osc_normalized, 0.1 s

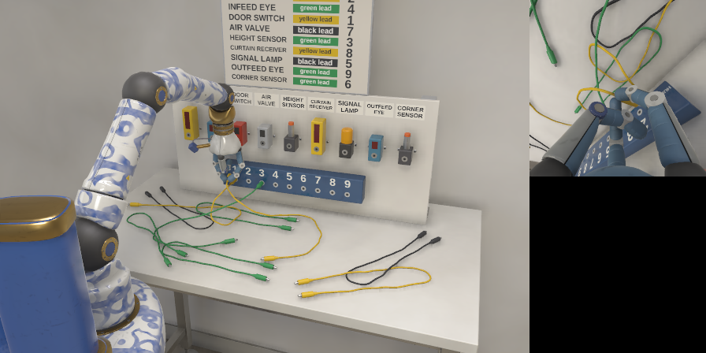R 565 -234 128, 6 -2 -100, 97 -23 6, 13, tips 0 28 99, 8 0 142, -8 0 141. Base. Camera -870 -381 781, 91 2 -41, 2 -100 -2

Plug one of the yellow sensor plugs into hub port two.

[0.045, 0.004, -0.019, 0.001, 0.002, -0.057, 0.83, 0.000, 0.000, 0.000, 0.000, 0.000, 0.000, 0.000, 0.000, 0.000, 0.000, 0.000, 0.000]
